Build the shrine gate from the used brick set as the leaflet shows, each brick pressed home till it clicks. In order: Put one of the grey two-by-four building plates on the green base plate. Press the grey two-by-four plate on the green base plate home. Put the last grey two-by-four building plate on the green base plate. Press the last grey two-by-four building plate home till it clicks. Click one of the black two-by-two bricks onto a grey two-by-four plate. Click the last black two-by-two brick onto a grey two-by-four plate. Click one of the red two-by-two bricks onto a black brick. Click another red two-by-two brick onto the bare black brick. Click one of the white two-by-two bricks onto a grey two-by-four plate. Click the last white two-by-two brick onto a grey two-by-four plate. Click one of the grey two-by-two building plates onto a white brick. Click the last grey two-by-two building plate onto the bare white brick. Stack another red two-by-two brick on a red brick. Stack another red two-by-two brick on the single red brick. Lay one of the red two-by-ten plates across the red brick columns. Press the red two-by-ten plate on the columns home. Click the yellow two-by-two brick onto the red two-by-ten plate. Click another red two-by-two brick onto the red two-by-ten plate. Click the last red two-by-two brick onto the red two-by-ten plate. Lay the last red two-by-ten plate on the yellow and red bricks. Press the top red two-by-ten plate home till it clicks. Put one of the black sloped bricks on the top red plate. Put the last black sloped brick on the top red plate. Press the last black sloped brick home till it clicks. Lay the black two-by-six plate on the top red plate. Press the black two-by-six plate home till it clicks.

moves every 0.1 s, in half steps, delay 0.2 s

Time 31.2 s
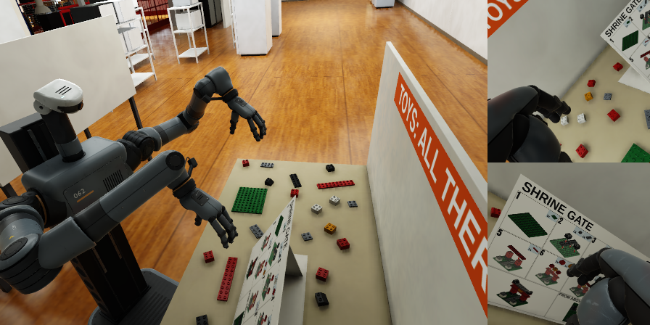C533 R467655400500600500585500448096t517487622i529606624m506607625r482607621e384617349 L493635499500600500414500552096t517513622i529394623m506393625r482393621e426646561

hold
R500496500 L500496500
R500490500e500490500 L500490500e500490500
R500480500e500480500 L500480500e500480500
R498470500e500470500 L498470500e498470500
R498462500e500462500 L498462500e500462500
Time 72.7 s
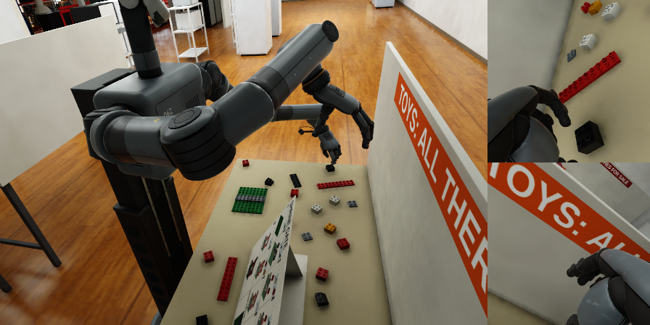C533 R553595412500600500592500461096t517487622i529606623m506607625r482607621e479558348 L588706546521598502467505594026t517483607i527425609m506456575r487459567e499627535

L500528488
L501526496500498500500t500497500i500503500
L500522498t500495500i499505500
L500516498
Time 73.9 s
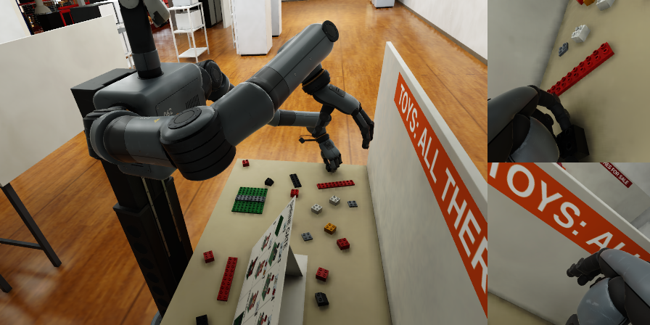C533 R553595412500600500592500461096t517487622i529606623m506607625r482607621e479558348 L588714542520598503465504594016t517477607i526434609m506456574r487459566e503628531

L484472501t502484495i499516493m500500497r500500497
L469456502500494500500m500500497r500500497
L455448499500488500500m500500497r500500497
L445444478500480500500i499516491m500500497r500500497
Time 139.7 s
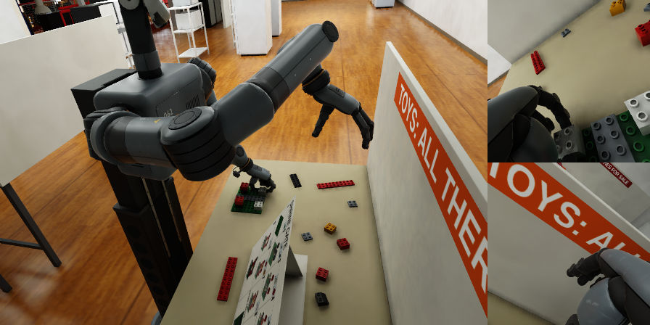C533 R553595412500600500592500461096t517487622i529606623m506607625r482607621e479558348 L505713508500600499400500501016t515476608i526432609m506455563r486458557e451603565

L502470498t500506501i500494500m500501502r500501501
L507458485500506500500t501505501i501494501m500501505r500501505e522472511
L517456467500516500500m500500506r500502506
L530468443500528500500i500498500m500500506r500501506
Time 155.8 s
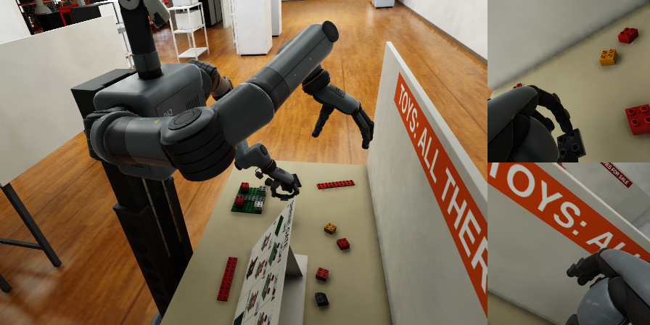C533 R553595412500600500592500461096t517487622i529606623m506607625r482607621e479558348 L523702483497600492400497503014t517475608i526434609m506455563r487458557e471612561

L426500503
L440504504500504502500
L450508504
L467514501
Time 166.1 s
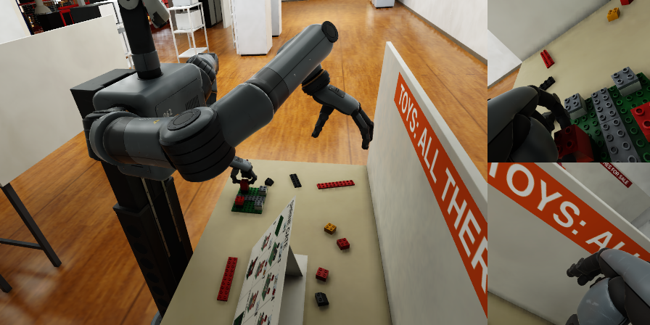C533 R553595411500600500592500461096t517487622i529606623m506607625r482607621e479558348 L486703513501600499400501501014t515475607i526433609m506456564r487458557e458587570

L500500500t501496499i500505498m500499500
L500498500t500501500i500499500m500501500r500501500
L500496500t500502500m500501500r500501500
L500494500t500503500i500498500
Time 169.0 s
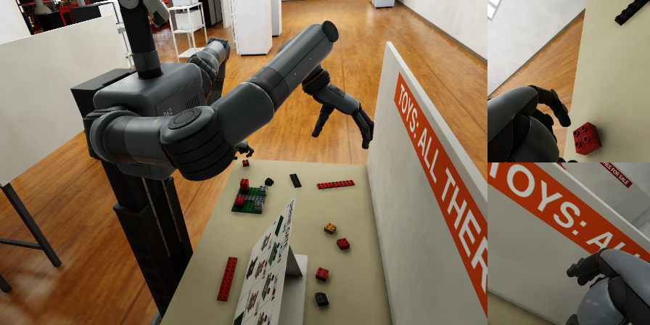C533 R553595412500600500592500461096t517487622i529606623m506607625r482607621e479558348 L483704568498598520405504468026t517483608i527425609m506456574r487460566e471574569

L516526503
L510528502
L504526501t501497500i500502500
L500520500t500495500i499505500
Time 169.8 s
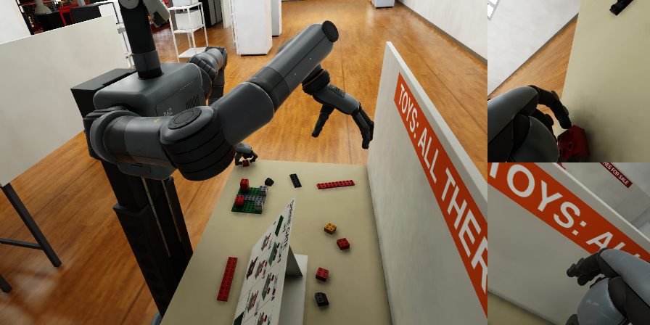C533 R553595412500600500592500461096t517487622i529606623m506607625r482607621e479558348 L487713569498598521405505468020t517479608i526429609m506456574r487460566e467582570

Li500500501
Lt501496498i500504498m500500499r500500499
Lt501490496i499510495m500500497r500500497
L500496500t502486495i499515493
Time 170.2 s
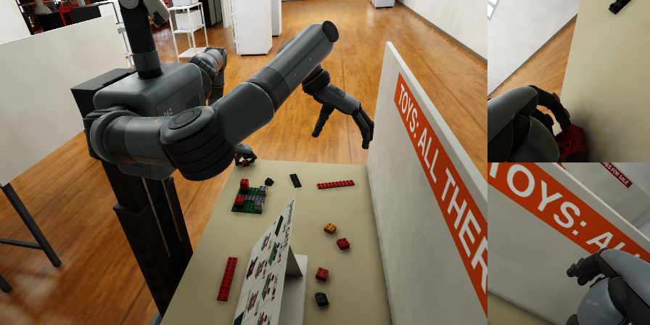C533 R553595412500600500592500461096t517487622i529606623m506607625r482607621e479558348 L487714569498598521405504468017t517478608i526432609m506456574r487460566e467582570

L500484500m500500497r500500497
L498470498t502485495i499516493m500500497r500500497
L493456486500502500500m500500497r500500497
L486450469500504500500t502485495m500500497r500500497
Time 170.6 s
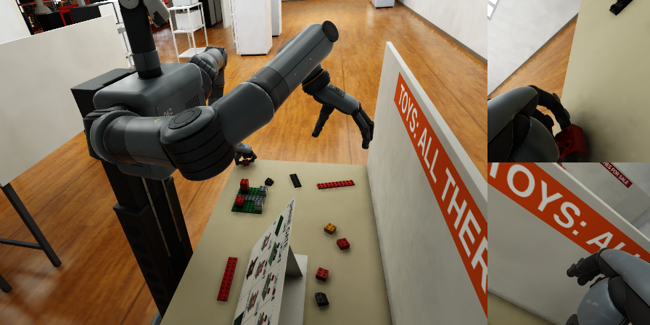C533 R553595412500600500592500461096t517487622i529606623m506607625r482607621e479558348 L487712569498598521405504468014t517476607i526433609m506456571r487460563e468581570

L475458446500506500500m500500497r500500497
L463470425500508500500
L452478406500512500500m500500497r500499498
L448482395500514500500
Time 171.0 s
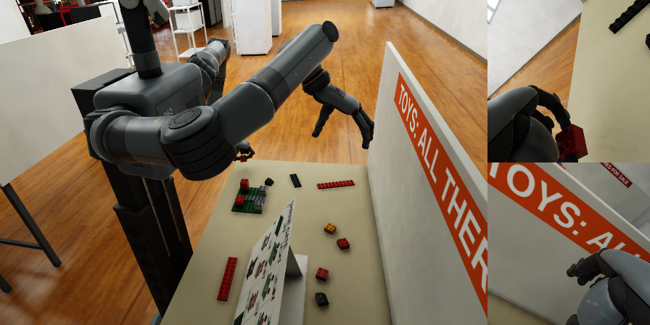C533 R553595412500600500592500461096t517487622i529606623m506607625r482607621e479558348 L484703563498598521405504470014t517475608i526433609m506456567r487459560e472573569

L451484390500516500500
L460484388498516500500m500499498r500499499e461542502
L479484385498516500500e465548499
L500484384498516500500
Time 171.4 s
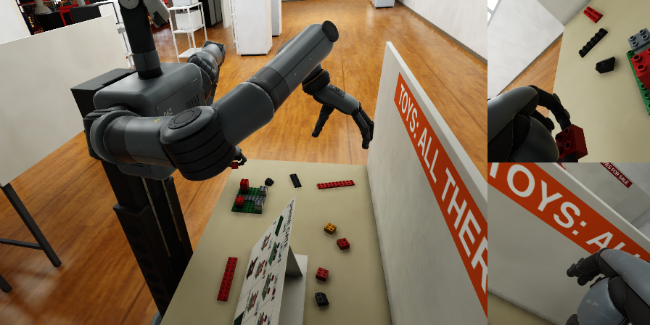C533 R553595412500600500592500461096t517487622i529606623m506607625r482607621e479558348 L474699541500598521402504480014t517475608i526433609m506456565r487459558e465578570

L515484391498516500500
L526486395498514500500
L525488407500512500500
L523488417500510500500
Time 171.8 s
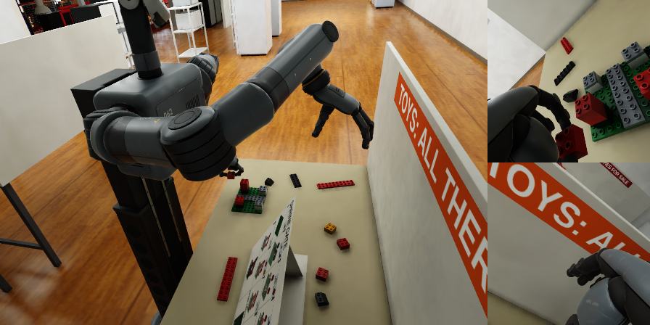C533 R553595412500600500592500461096t517487622i529606623m506607625r482607621e479558348 L473695517503598520400505491014t517475608i526433609m506455563r487458557e457589569

L519494426498508500500
L517502436498508500500e492554480
L514514452
L511524466500504500500
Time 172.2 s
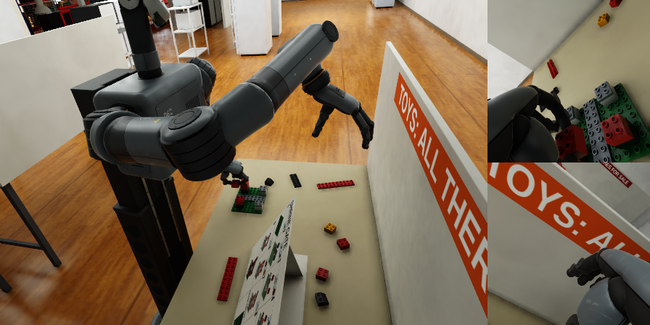C533 R553595412500600500592500461096t517487622i529606623m506607625r482607621e479558348 L478693498505598520400505499014t517475608i526433609m506455563r487458557e452601566

L506526483
L501524494
hold
L500504500
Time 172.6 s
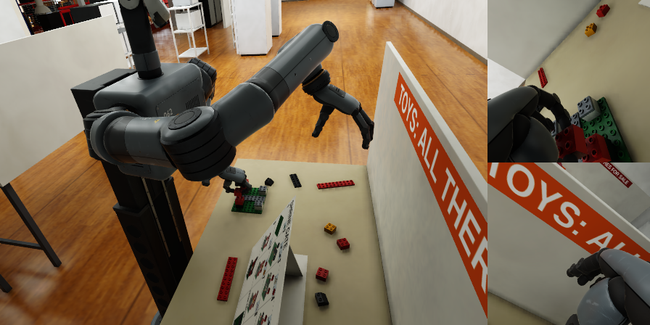C533 R553595412500600500592500461096t517487622i529606623m506607625r482607621e479558348 L480697490506598520400505502014t517475608i526433609m506455563r487458557e451611562

hold
hold
L498506498
L498512498500500498500
L500510498
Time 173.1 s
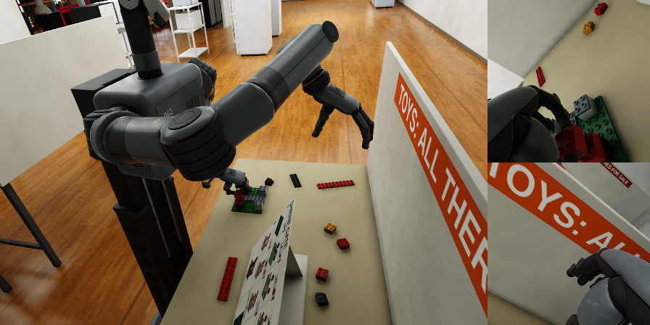C533 R553595412500600500592500461096t517487622i529606623m506607625r482607621e479558348 L480699490506598520400505502014t517475608i526433609m506455563r487458557e451612561

L500506500
L500508500
L500510500
L498512500
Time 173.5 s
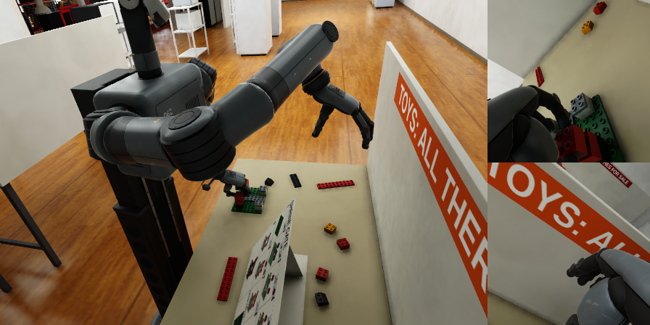C533 R553595412500600500592500461096t517487622i529606623m506607625r482607621e479558348 L480701490507598520400506502014t517475608i526433609m506455563r487458557e450613560

L498514502
L497518504
L497518505
L497518505
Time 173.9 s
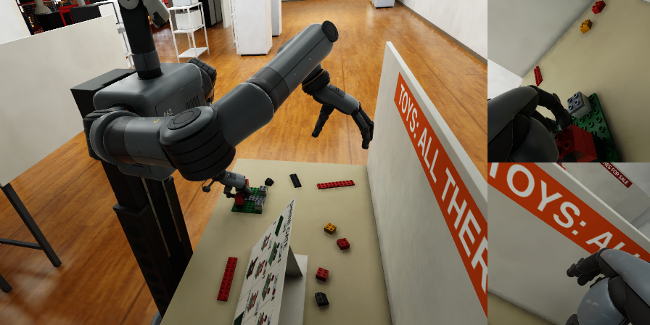C533 R553595412500600500592500461096t517487622i529606623m506607625r482607621e479558348 L480703490507598520400507502014t516475607i526433609m506455563r487458557e450614560

hold
hold
L500508502
L500502500t503489497i499513494
L500500500t501496499i500505498
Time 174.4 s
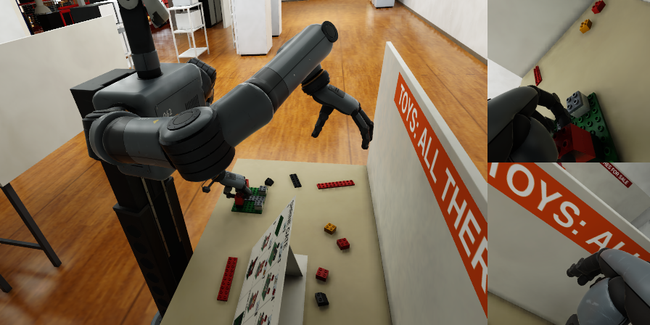C533 R553595412500600500592500461096t517487622i529606623m506607625r482607621e479558348 L480703490507598519400507502014t515474606i526433609m506455563r487458557e450614560

L500498500t500501500i500499500
L500496500t500502500
L500494500t500503500i500498500
L500482500i500498500
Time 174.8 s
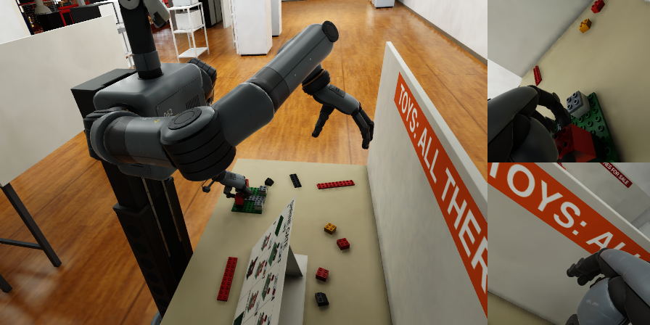C533 R553595412500600500592500461096t517487622i529606623m506607625r482607621e479558348 L480703490506598520400506502015t515475607i526432609m506455563r487458557e450614560

L498470498t500506500i501494499m500500502r500501501e507488508
L495460483498502500500t501505500m500500506r500501505
L494460462i500496500m500501508r500502506
L489476436498504502500t502502501m500501507r500501506
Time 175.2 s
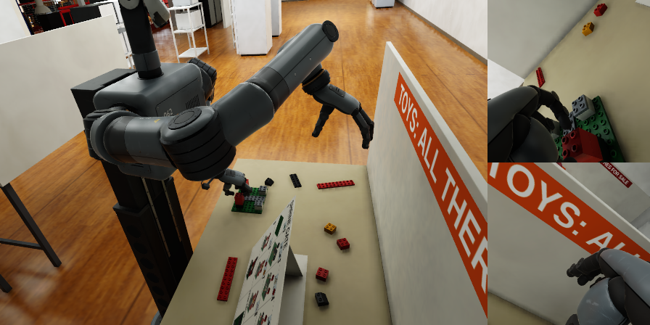C533 R553595412500600500592500461096t517487622i529606623m506607625r482607621e479558348 L480698489507598519400506502022t515480607i526427609m506455564r487458558e450613561

L485494415495504503500m500500505r500501505
L480508398493506503500m500500504e478576438
L480514388491506502500r500500502e483580425
L479516383491508504500e486574419
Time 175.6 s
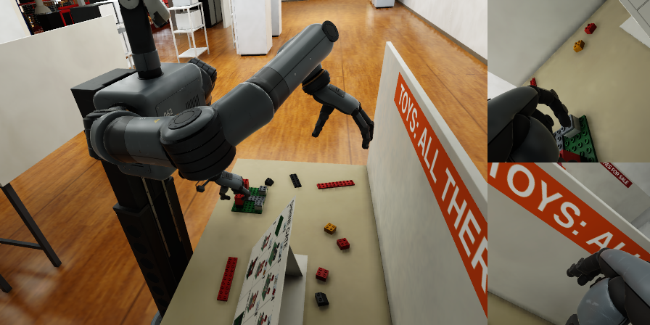C533 R553595412500600500592500461096t517487622i529606623m506607625r482607621e479558348 L477694474506598516400505504026t517483608i527425609m506456573r487460565e446620555

L478518381491508504500e487564416
L477518383489508504500e491554414
L479516385489508504500e494548413
L480514390491508504500e495540415
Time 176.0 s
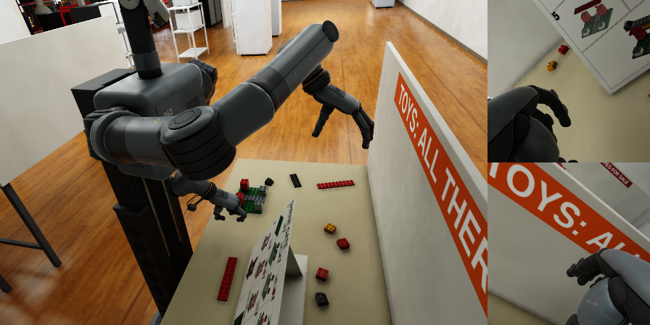C533 R553595412500600500592500461096t517487622i529606623m506607625r482607621e479558348 L473698449505599510401504510026t517483608i527425609m506456575r487460566e443636538

L483514396491506504500e497532418
L483514407493506505500e499524424
L485512417493506505500
L486510428
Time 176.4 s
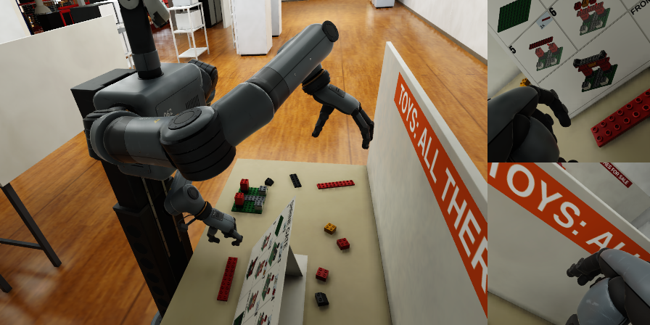C533 R553595412500600500592500461096t517487622i529606623m506607625r482607621e479558348 L468701425502600504401502514026t517483608i527425609m506456575r487460566e442645519

L489512436496502501500
L491514447496502501500
L492516460
L495516474498502502500
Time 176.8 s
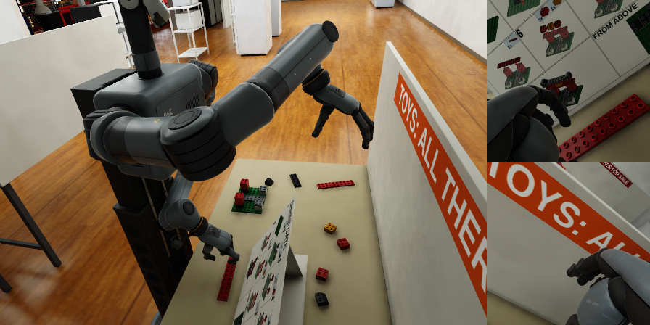C533 R553595412500600500592500461096t517487622i529606623m506607625r482607621e479558348 L466704410501600501401501517026t517483608i527425609m506456575r487460566e441648505

L497516487
L499512496
hold
hold
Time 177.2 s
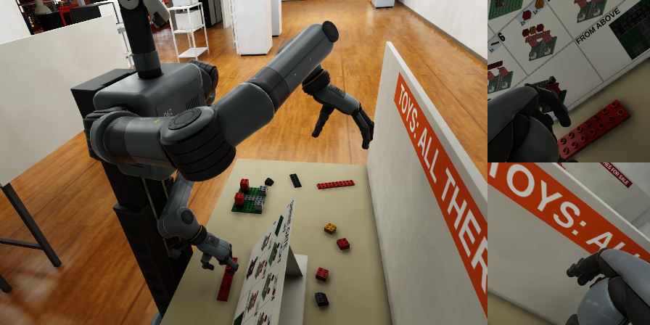C533 R553595412500600500592500461096t517487622i529606623m506607625r482607621e479558348 L464707405500600500402500518026t517483608i527425609m506456575r487460566e442648499

hold
L511506496
L520514494500498500500
L524522493
L520526494500498500500t500497500i500503500
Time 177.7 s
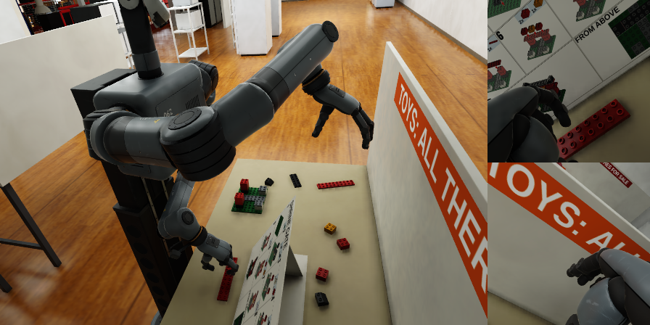C533 R553595412500600500592500461096t517487622i529606623m506607625r482607621e479558348 L465708405500600500402500518026t517483608i527425609m506456575r487460566e442648499

L513524497i500502499
L506522499t500498500i500502500
L502518500i500502500
L500514500t500497499i500504499m500500498r500500498
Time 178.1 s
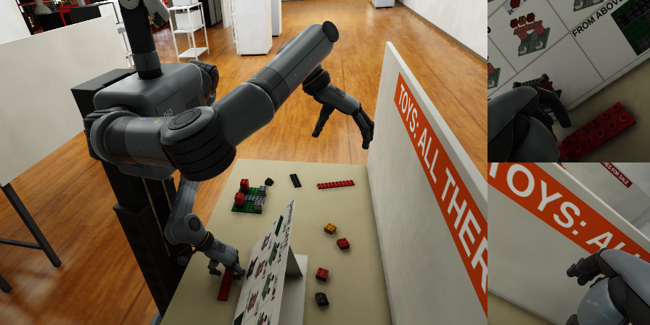C533 R553595412500600500592500461096t517487622i529606623m506607625r482607621e479558348 L470713403500600500401500517023t517481608i526427609m506456575r487460566e444649496

L500508500t500500499i500501500m500500501r500500501
Lt500501500i500499501m500500501r500500501
Lt500499501i500501501
Lt500496501i500504501
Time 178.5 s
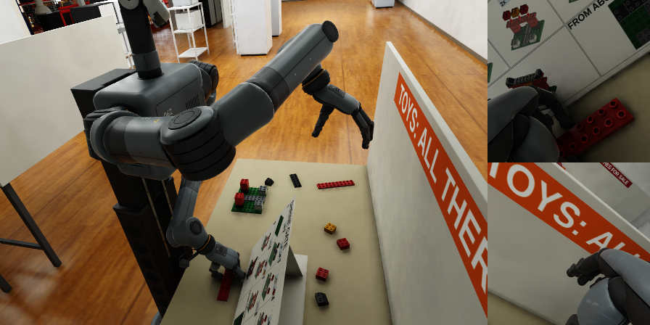C533 R553595412500600500592500461096t517487622i529606623m506607625r482607621e479558348 L470716403500600500401500517020t517479607i526430608m506456575r487460566e445649496

hold
Lt500496500i500504500
Lt500501500i500501500
Lt500498499i500502499m500500499r500500499
Lt501496499i500504499m500500497r500500497
Lt501494499i500505498
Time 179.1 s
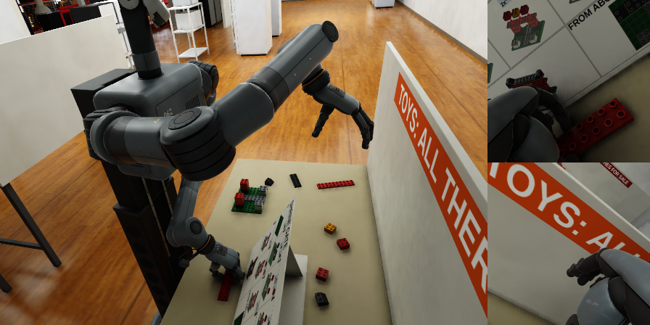C533 R553595412500600500592500461096t517487622i529606623m506607625r482607621e479558348 L470716403500600500401500517016t517477608i526433609m506456575r487460567e445649496

Lm500500497r500500497
Lt500494499i499506499m500500497r500500497
Lm500500497r500500497
Li499507498m500500497r500500497
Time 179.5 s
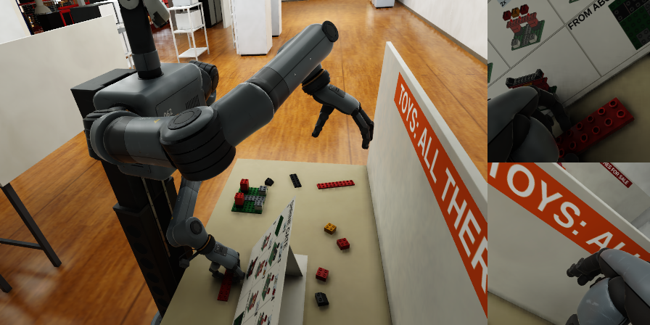C533 R553595412500600500592500461096t517487622i529606623m506607625r482607621e479558348 L470716403500600500401500517015t518476607i526433608m506456572r487460564e445649496

hold
L500502502m500500497r500499497
L500488502
L499472504m500500497r500499498e502500509
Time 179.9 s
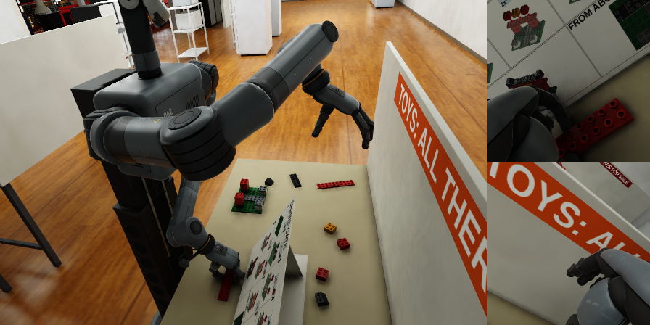C533 R553595412500600500592500461096t517487622i529606623m506607625r482607621e479558348 L470716403500600500401500516015t517476608i526433609m506456568r487460560e445649496

L501458515t501493498i499507498m500500497r500499498
L504450531
L508458559498502502500
L511468584
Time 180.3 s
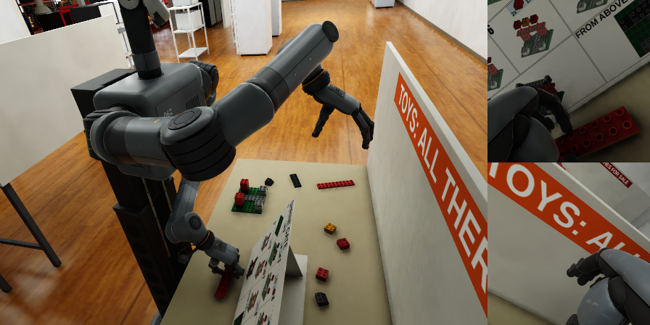C533 R553595412500600500592500461096t517487622i529606623m506607625r482607621e479558348 L470710404500600500401500517014t516476608i526434609m506456565r487458557e445649498

L515476603498502502500
L515478613498502502500e510468617
L516480618496502501500e516454622
L516480618496502501500e518440620
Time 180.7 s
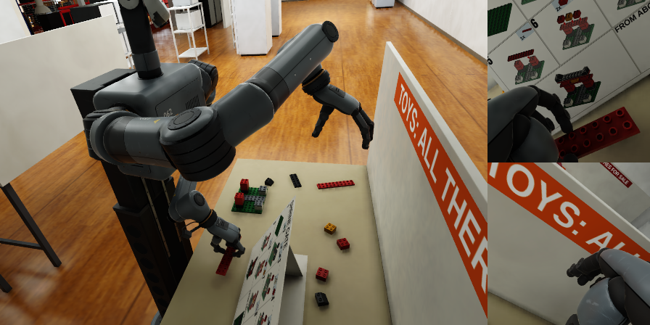C533 R553595412500600500592500461096t517487622i529606623m506607625r482607621e479558348 L472703421499600498402499518014t516475608i526434609m506456564r487458556e444646516

L518480620496502501500e521426617
L516482618498502502500e526412612
L518482620498502502500e533398605
L516482618495502503500e540384594
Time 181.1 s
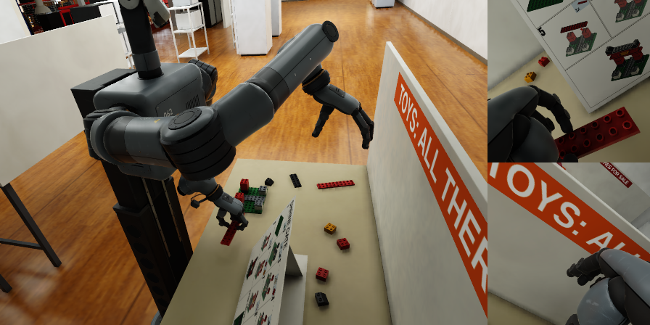C533 R553595412500600500592500461096t517487622i529606623m506607625r482607621e479558348 L476698446497600494402498520014t516475608i526434609m506456564r487458556e448633543

L516482612e545380577
L515482605498500502500e549378559
L515486595498502500500e553386540
L513488584498502500500
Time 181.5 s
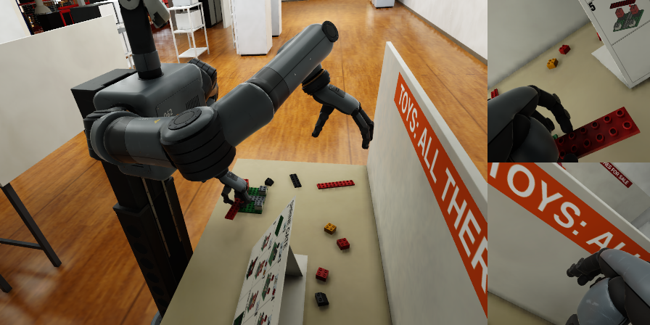C533 R553595412500600500592500461096t517487622i529606623m506607625r482607621e479558348 L479694471495600491402497521014t516475608i526434609m506456564r487458556e456609563

L511488574
L509492565500500502500
L507498555
L507502546500500500500
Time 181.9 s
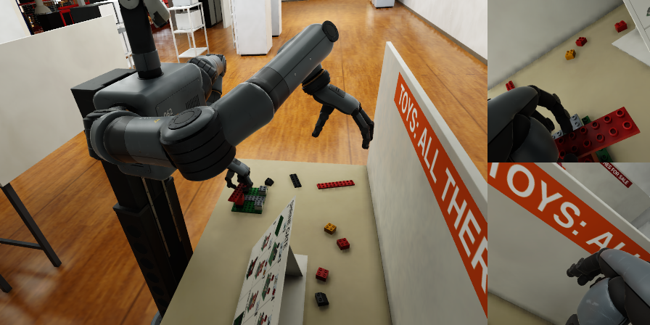C533 R553595412500600500592500461096t517487622i529606623m506607625r482607621e479558348 L482691490494599490403497523014t516475608i526434609m506456564r487458556e467586569

L504508531
L503514517
L501512506
hold
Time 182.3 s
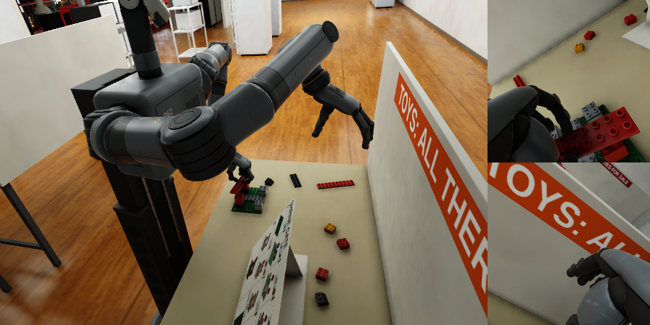C533 R553595412500600500592500461096t517487622i529606623m506607625r482607621e479558348 L483691500493599489403496523014t516475608i526434609m506456564r487458556e472577569

L500500500
hold
Lt502493497m500499499r500499500
L498506500502492498500
L498512500505484497500
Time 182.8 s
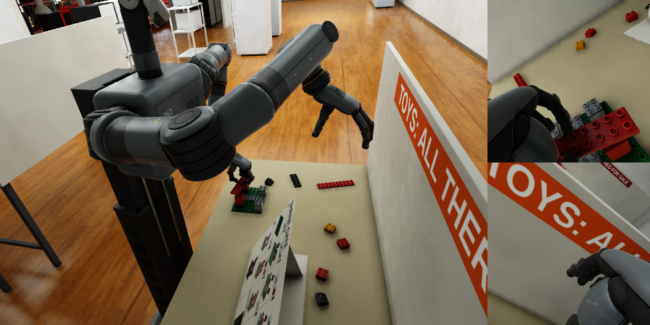C533 R553595412500600500592500461096t517487622i529606623m506607625r482607621e479558348 L483693501494599489403496523014t516475608i526434609m506456564r487458556e472578569

L498514502507480495500
L498512502507482495500
L498508500505490497500
L500504500502496498500
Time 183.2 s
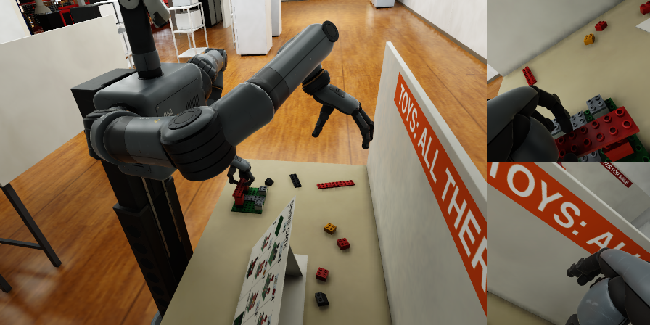C533 R553595412500600500592500461096t517487622i529606623m506607625r482607621e479558348 L483695501497600492401498511014t517475608i526434610m506455563r486457556e467583570

L500500500
hold
L500500500
L500504500498502498500
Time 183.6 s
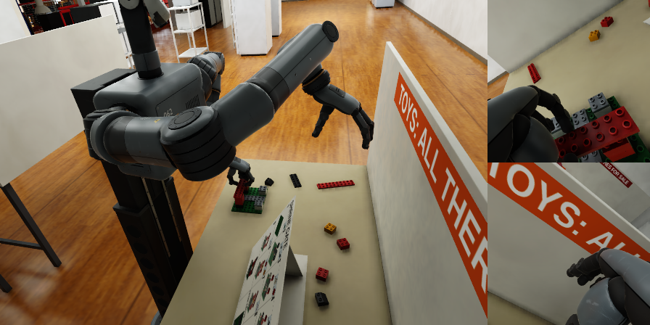C533 R553595412500600500592500461096t517487622i529606623m506607625r482607621e479558348 L483696501498600494400499508014t517475608i526434610m506455563r486457556e464586570

L498506500499502496500
L498506500
L500504500
L502504500
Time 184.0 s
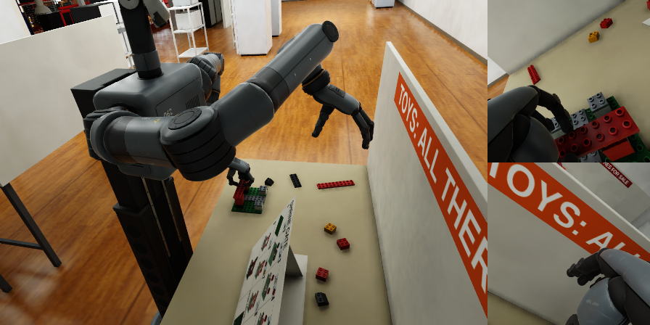C533 R553595412500600500592500461096t517487622i529606623m506607625r482607621e479558348 L483697501500600493400501509014t517475608i526434610m506455563r486457556e464587570

L500504500
L500504500
L500504500
L500504500
